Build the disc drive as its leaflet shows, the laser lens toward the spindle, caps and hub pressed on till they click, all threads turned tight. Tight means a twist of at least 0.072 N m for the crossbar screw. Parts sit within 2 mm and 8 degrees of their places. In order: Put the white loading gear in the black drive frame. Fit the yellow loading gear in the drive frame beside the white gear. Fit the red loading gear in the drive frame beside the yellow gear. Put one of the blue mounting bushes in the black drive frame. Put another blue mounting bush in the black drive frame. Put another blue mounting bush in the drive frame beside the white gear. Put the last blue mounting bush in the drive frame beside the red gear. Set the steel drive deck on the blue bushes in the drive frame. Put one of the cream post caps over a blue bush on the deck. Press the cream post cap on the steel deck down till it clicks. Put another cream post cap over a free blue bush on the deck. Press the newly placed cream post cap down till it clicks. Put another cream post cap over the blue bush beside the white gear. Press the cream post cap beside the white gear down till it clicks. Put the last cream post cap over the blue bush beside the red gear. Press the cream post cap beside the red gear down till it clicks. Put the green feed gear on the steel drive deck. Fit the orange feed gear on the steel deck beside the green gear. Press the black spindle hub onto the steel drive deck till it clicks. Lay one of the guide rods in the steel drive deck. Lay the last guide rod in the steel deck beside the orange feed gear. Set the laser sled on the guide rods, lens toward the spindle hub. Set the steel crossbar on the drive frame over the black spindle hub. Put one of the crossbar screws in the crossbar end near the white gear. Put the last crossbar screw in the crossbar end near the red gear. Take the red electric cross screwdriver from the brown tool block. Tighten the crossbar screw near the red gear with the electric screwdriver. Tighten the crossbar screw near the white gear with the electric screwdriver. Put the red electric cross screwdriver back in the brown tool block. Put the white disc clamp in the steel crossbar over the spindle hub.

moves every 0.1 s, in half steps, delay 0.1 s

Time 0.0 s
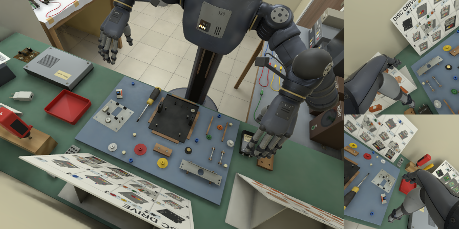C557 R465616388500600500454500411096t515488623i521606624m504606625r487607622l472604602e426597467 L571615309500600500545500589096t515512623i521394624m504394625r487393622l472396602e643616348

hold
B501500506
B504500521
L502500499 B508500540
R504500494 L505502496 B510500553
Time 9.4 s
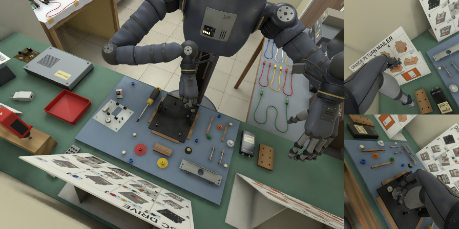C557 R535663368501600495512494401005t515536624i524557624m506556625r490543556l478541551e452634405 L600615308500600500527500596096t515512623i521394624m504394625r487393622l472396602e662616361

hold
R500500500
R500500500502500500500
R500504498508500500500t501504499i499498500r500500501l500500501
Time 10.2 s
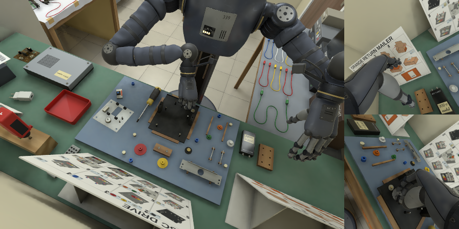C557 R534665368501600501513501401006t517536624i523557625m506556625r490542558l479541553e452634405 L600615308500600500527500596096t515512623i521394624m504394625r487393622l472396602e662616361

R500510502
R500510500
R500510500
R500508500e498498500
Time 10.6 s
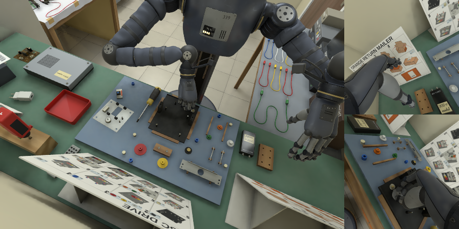C557 R534667368501600501513501401006t516536624i523557625m506556625r490542558l479541553e452635406 L600615308500600500527500596096t515512623i521394624m504394625r487393622l472396602e662616361

R500508500e498496500
hold
hold
hold
hold
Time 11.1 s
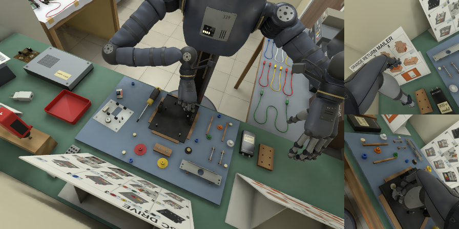C557 R534668368501600501513501401006t516536624i523557625m506556625r490542558l479541553e452635406 L600615308500600500527500596096t515512623i521394624m504394625r487393622l472396602e662616361

Li501500500r500508501l500501501
Li502500500m501500500r500538496l502520507
Rt499504499 Lm502500500r502563471l505552498
Li502500500r502554450l507563471
Lr502527451l505542452
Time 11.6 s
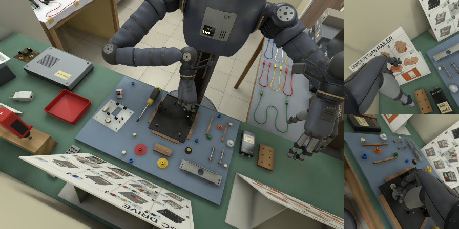C557 R534668368501600501513501401006t516536624i523557625m506556625r490542558l479541553e452635406 L600615308500600500527500596096t515512623i523395624m505394625r488447606l475434607e662616361

Lr501505472
Ll500500482
Ll500499496
Rt500502499i500499499m500499499 L494502499t500492501i500511501m500508500r500500499l501499498
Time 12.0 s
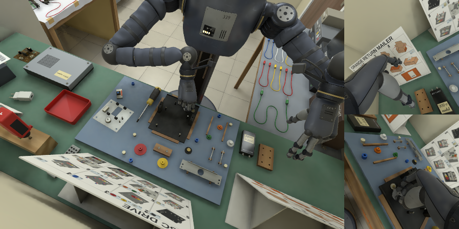C557 R534668368501600501513501401006t516536624i523557625m506556625r490542558l479541553e452635406 L600615308500600500527500596096t515512623i524395624m506394625r490460567l478462561e662616361

Rt501500500i500499500m500499500 L482508499t500488501i500515501m500512500
R500500500t500498500i500502500m500502500 L467516498500502500500t500488501i500513500m500512500
R500498500t500497500i500503500m500503500 L455522498500506500500t500488500i500511500m500512500
R500492500t500496500i500505500m500505500 L443528499500510500500t500487500i500512500m500512500
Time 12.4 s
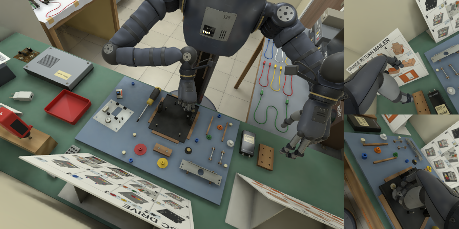C557 R534668368501600501513501401008t516534624i523558625m506557625r490542558l479541553e452635406 L595617308500600500528500596077t515500624i524410625m506406625r490460566l479461560e660617360

R500484500t500493500i500508500m500510500r500500502l500499501 L435530498498514502500t500487500i500512500m500512500
R500470500500498500500t499489500i500512500m500513500l500500503 L430532497498516502500t500488500i500512500m500512500
R500454500500492500500r500497504 L428534497498516500500t500489500i500512500m501512500
R491440504500482500500r500498504l500500503 L428536497498516500500t500490500i500511500m501512500
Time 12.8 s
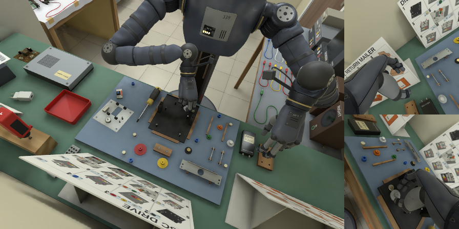C557 R534663368501600501514501401028t516525624i523568625m506568625r490542560l478541555e452633405 L580624307499600500538501593047t515485624i524425625m506421625r490460566l479461560e652622356

R473428509500468500500 L428534497498516502500t500491500i500506500m500511500
R452434515500460500500r500500502l500500502 L428534497498516502500t500492500i500504500m500505500
R429454524500458500500r500500502l500500501 L428534497498516500500t500497500m500504500
R414474531500456498500r500500502 L428534497500516500500t500501500m500501500
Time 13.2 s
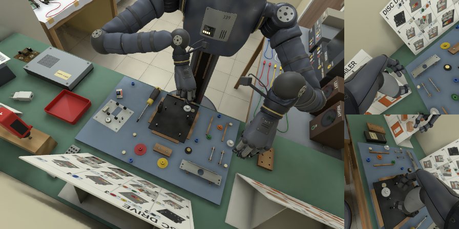C557 R527650370500600501538501407035t515522624i523572625m506572625r490540564l478541558e443623409 L564632306498600499549502587026t515474624i524434626m506433625r490460566l479461560e642626353

R408490532500456498500l500499501 L428532497498514500500t500495499i499503499m500504499r500500499l500500499
R408500532500456500500 L428532497498514502500t500498500i499500500m500501500
R410502531500456502500l501499501 L430534497498516502500i500499500
R410500529500456500500 L430534497498516500500m500499500
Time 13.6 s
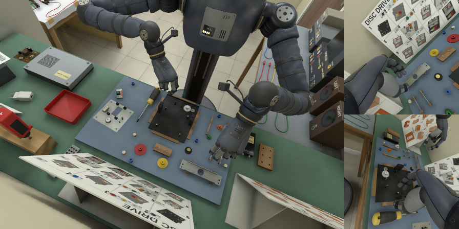C557 R507648378500600501566500425036t515521624i523572625m506572625r490540566l478540559e427612437 L548639306498600499559502581021t515472624i523435625m506435625r490460566l479461559e632629352

R408500530500456500500 L430534497498516500500m500499500r500500501
R408500530500456500500l500499501 L428534497498516502500
R412502531500456500500 L428534497498514502500
R426508526500466500500 L430534497498514502500
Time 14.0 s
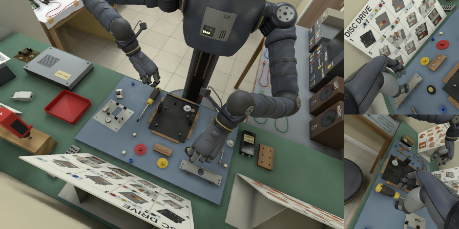C557 R487647384500600500586500449036t515521624i523572625m506572625r490540566l478539559e423602459 L533647306497600498568503573023t515472624i524434625m506434625r490460566l479461559e621631351

R447518518500482500500 L430534497498516500500
R468518512 L430536497498516500500
L432538497496516503500
L440542497498512502500
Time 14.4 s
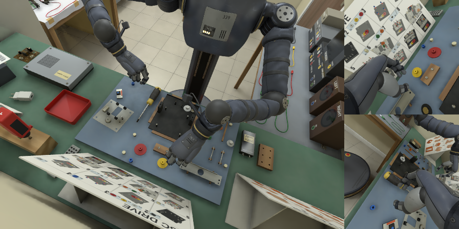C557 R477650388500600500592500460036t515521624i523572625m506572625r490540566l478539560e424598468 L517655305497600498576504565023t515472624i524434625m506434625r490460566l479461559e609632351

R502500500 L455546498498508500500
L471542499498504500500
L486536501e493508505
L496524501
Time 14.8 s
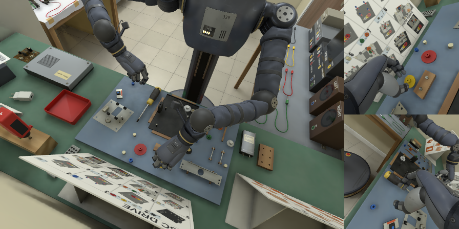C557 R477651388500600500592500460036t515521624i523572625m506572625r490540566l478539560e424598468 L508664305496600497580505560023t515472624i524434625m506434625r490460566l479461559e601634353

hold
hold
hold
hold
L500510498
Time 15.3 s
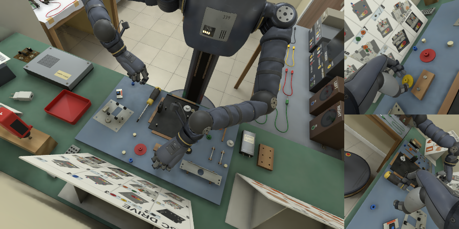C557 R477651388500600500592500460036t515521624i523572625m506572625r490540566l478539560e424598468 L508667305496600497580505560023t515472624i524434625m506434625r490460566l479461559e601635354

L502520498
L500518500
L500510500
L500504500
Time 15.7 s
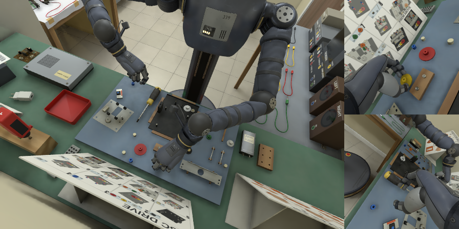C557 R477651388500600500592500460036t515521624i523572625m506572625r490540566l478539560e424598468 L508670304496600497580505560023t515472624i524434625m506434625r490460566l479461559e601636354

hold
hold
Lt500495500i500504500m500504500
Li500505500m500505500
Lt500495500i500505500m500505500
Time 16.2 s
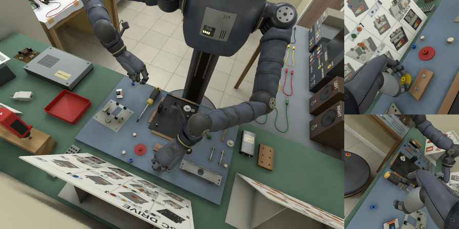C557 R477651388500600500592500460036t515521624i523572625m506572625r490540566l478539560e424598468 L508670304496600497580505560019t515470625i524436625m506436625r490460566l479461559e601636354

Lt500495500i500505500m500505500
Lt500495500i500505500m500505500
Lt500495500i500505500m500505500
Lt500497499i500501499m500501499
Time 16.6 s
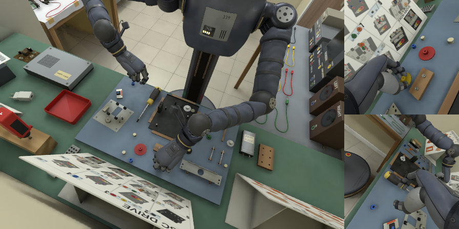C557 R477651388500600500592500460036t515521624i523572625m506572625r490540566l478539560e424598468 L508670304496600497580505560010t515467625i524441626m507441626r490460566l479461559e601636354

Lt501492497i499502498m500502498r500499499
Lt501488495i499504498m499504497r500500497l500500497
Lt501487496i499505499l501500497
Lr500500497
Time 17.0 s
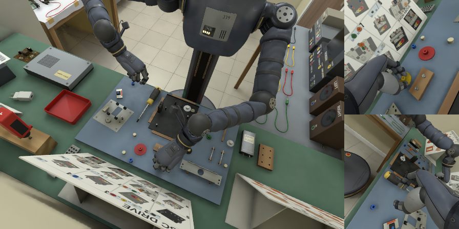C557 R477651388500600500592500460036t515521624i523572625m506572625r490540566l478539560e424598468 L508670304496600497580505560009t515465624i524441625m506442625r490460564l479461558e601636354

Li499506498r500500497l501499498
Lt501492497i499505498m500503499r500500497l500500498
Lr500500497l500500498
Li499504499r500500497l500500498
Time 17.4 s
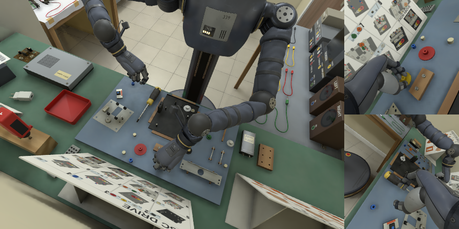C557 R477651388500600500592500460036t515521624i523572625m506572625r490540566l478539560e424598468 L508670304496600497580505560008t515466624i524442625m506442625r490460561l479460555e601636354

Ll500499498
hold
Lt501491498r500499498l500499498
hold
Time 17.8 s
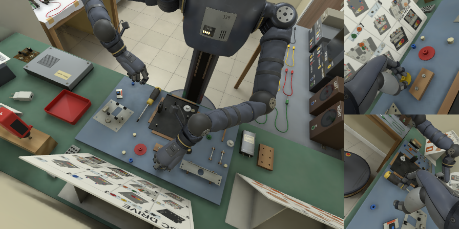C557 R477651388500600500592500460036t515521624i523572625m506572625r490540566l478539560e424598468 L508670304496600497580505560009t515466624i524441625m506442625r490460559l479459553e601636354

hold
L500492500t501492498m500502500r499498499
L500482500t501493498r499498500l500500501
L501462504500502502500m500503499
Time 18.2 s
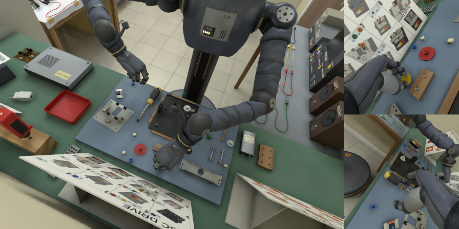C557 R477651388500600500592500460036t515521624i523572625m506572625r490540566l478539560e424598468 L508669304496600497580505560005t515463624i524442625m506443625r490458557l478459551e601636354

L504446511500504502500m500503499r500500501
L512444540500508500500t500496499
L522452571502510500500l501500501
L528472590502510500500r500500501
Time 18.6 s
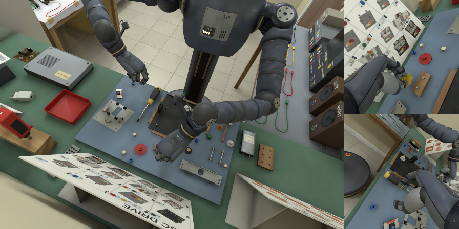C557 R477651388500600500592500460036t515521624i523572625m506572625r490540566l478539560e424598468 L510658311495600497582506557005t515463624i524443625m506443625r490458558l478459552e603634353

L529488598500510500500t501494498
L530500602500512498500i499504499m500503498r500500499e543522512
L530502602502512498500t501493498l500500499e541520512
L530502602502512500500r500499498e535520514
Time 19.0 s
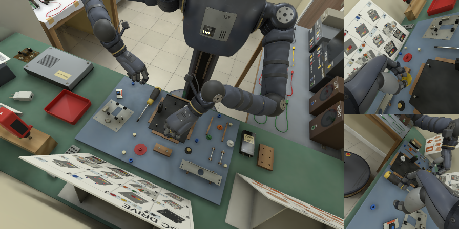C557 R477650388500600500592500460036t515521624i523572625m506572625r490540566l478539560e424598468 L516655332495600497586506550004t515463624i524443625m506444625r490458558l478459553e612639355

L530502604502512500500m500503499
L530502604502512500500l500500499
L530502602502512500500
L529510596502510498500
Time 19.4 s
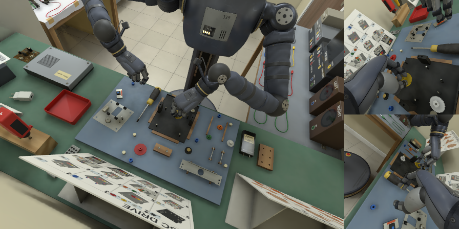C557 R477651388500600500592500460036t515521624i523572625m506572625r490540566l478539560e424598468 L523656354494600497590506542004t515463624i523443625m506443625r490457557l478459552e619643358

L525518587502510498500
L515528558
L508534531t500495499i500503499
L504522511t500496499m500502499l501500501
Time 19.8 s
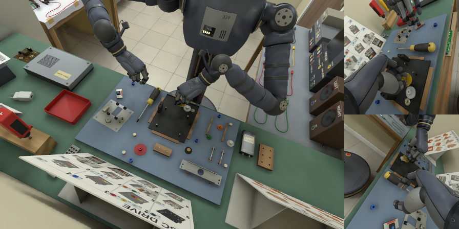C557 R477650388500600500592500460036t515521624i523572625m506572625r490540566l478539560e424598468 L528660370495600498593505537004t515463624i523443625m506443625r490457557l478459551e623648362

L502508502r500501501
Li499502499r500501502
Ll500500501
hold
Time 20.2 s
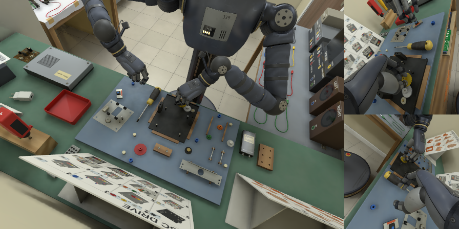C557 R477651388500600500592500460036t515521624i523572625m506572625r490540566l478539560e424598468 L528662370495600498593505537005t515463624i524443625m506443625r490458558l478459552e624650364

L500502500506500497500
L500506500509500494500
L502508498507500495500
L502508500
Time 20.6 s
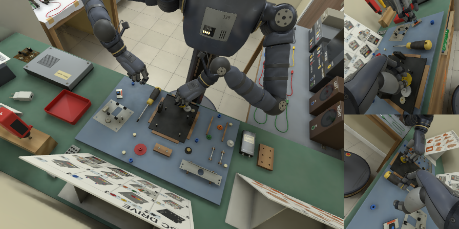C557 R477651388500600500592500460036t515521624i523572625m506572625r490540566l478539560e424598468 L528663371498600502593501537005t515463624i524443625m506443625r490458559l478459553e623649363

L500508500
L500512500
L500500500t501494498i500503499
Lt501493498r500499499
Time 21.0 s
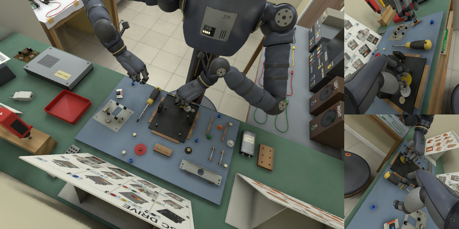C557 R477650388500600500592500460036t515521624i523572625m506572625r490540566l478539560e424598468 L528663371498600503593501537005t515463624i523443625m506444624r490458559l478459553e623649363

Lm500503499l501500499
Lr500499498
hold
hold
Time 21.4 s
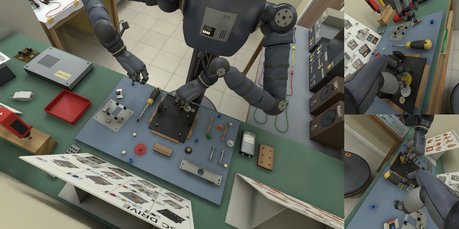C557 R477651388500600500592500460036t515521624i523572625m506572625r490540566l478539560e424598468 L528663371499600503593500537004t515463624i524443625m506443625r490457557l479459552e623649363

Lt501495498
L502496500t501496499m500502499r500500501
L502492500r500501501l500500501
Lt500496499
Li499502500r500501501
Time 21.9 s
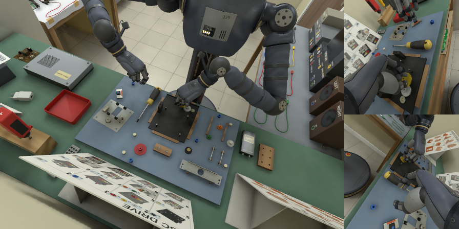C557 R477651388500600500592500460036t515521624i523572625m506572625r490540566l478539560e424598468 L528663370499600503593500537005t515463624i524443625m506444625r490457558l479459552e623649363

hold
hold
hold
L500502500
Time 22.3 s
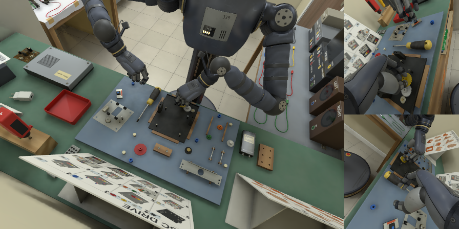C557 R477651388500600500592500460036t515521624i523572625m506572625r490540566l478539560e424598468 L528662370499600503593500537005t515463624i524443626m506443625r490458558l478459553e623649363

L500506500498500498500
L500508500
L500508500500500500500
L500510500
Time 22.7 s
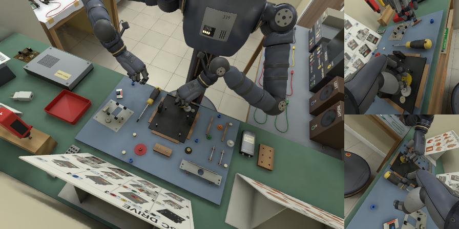C557 R477651388500600500592500460036t515521624i523572625m506572625r490540566l478539560e424598468 L528663370499600502593500537005t515463624i524443626m506443625r490458558l478459553e623649363

L502510500
L502510500
L500510500
L500510500
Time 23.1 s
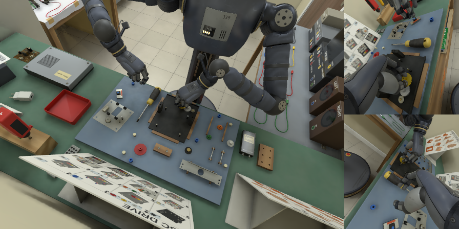C557 R477651388500600500592500460036t515521624i523572625m506572625r490540566l478539560e424598468 L528665370499600502593500537005t515463624i524443626m506443625r490458558l478459553e624650364

L500506500
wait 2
Lt500497499m500501500
Lt500499500i500501500
Lt500501500i500499500m500499500
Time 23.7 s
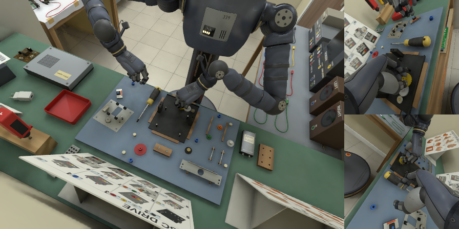C557 R477651388500600500592500460036t515521624i523572625m506572625r490540566l478539560e424598468 L528667370499600502593500537005t515463624i524443626m506443625r490458558l478459553e624651365

Lt500502500i500498500m500498500
Lt500503500i500496500m500496500
Lt500504500i500495500m500495500
Lt500512500i500488500m500488500r500501503l500501502
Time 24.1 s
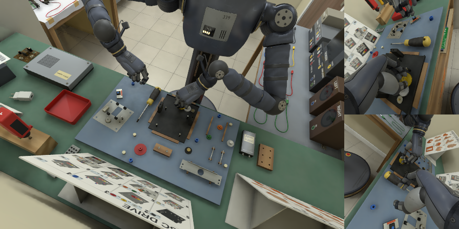C557 R477651388500600500592500460036t515521624i523572625m506572625r490540566l478539560e424598468 L528667370499600502593500537009t515466624i524441626m506441625r490458558l478459553e624651365

Lr500502503l500502503
Lr500502504l500501502
Lm500497500r500501503l500500502
Ll501500502
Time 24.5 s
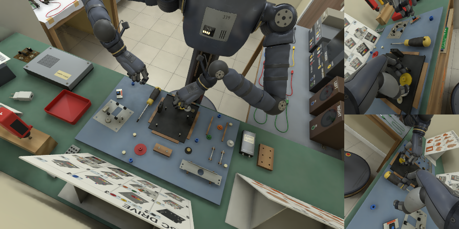C557 R477651388500600500592500460036t515521624i523572625m506572625r490540566l478539560e424598468 L528667370499600502593500537032t515477624i524429626m506430625r490460562l478461555e624651365

Lr500500502
Lr500500502l500500502
Ll500500502
L500496500r500499501
L500488500r500499501
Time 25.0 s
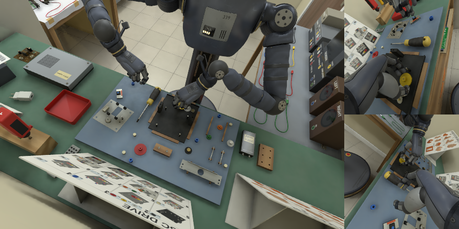C557 R477651388500600500592500460036t515521624i523572625m506572625r490540566l478539560e424598468 L528667370499600502593500537034t515478624i524429626m506429625r490461565l478461558e624651365

L500478498l500500501
L492470489
L481468475
L462476452498500500500
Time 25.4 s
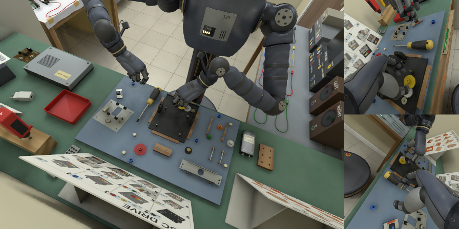C557 R477650388500600500592500460036t515521624i523572625m506572625r490540566l478539560e424598468 L527662369499600502593500537034t515478624i524429626m506429625r490460566l478461560e622649363

L448486432
L441494424498500502500
L440498422
L440498422496500503500
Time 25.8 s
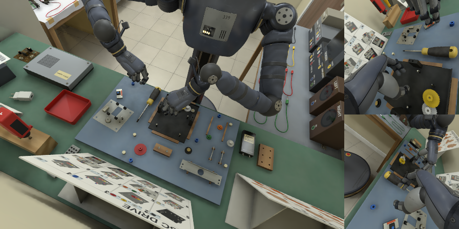C557 R477651388500600500592500460036t515521624i523572625m506572625r490540566l478539560e424598468 L515659354499600501593501537034t515478624i524429626m506429625r490460566l478461560e613644358

L440498422
L440500422497500505500
L438502422
L440502422496498503500
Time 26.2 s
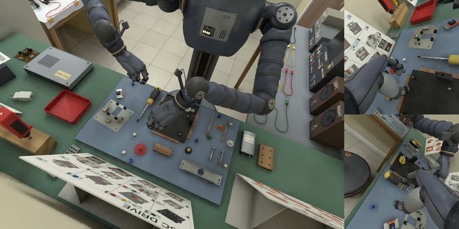C557 R477651388500600500592500460036t515521624i523572625m506572625r490540566l478539560e424598468 L502659337497600500593503537034t515478624i524429626m506429625r490460566l478461560e602639356

L441504424496498503500
L444512429496500503500e446462496
L451522438496500503500e456456492
L470532459e474468493
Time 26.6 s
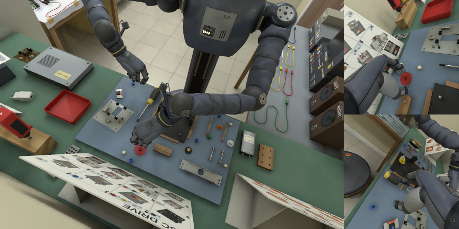C557 R477651388500600500592500460036t515521624i523572625m506572625r490540566l478539560e424598468 L489661322496600499593504537034t515478624i524429626m506429625r490460566l478461560e589631355

L488534480e493486497
L498522492e502496498
L502508498
hold
